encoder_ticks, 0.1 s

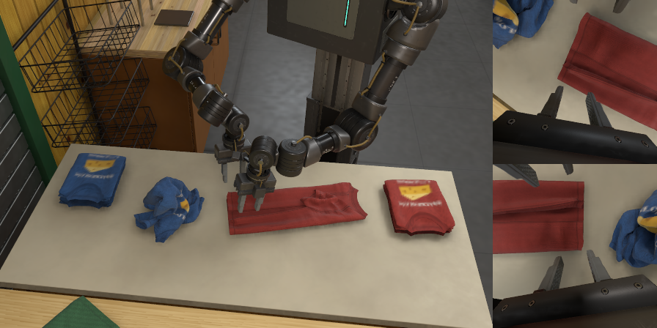R joints 43 20 -71 96 -83 -50 100, 430 -111 92, 16 7 -98, 77 -63 8, 45. L joints 22 -8 -23 75 -42 -86 -62, 513 0 95, 17 -11 -98, -76 62 -20, 44. Torso joints 937. Base. Camera 1336 524 1205, -61 -39 -69, -54 84 0
2539,2277,1239,3135,1104,1483,3189,45,2295,1952,1783,2907,1571,1071,1341,44,937,0,0,2048

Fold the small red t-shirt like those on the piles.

2574,2256,1207,3069,1123,1556,3246,45,2329,1945,1772,2840,1553,1102,1301,44,937,0,0,2048
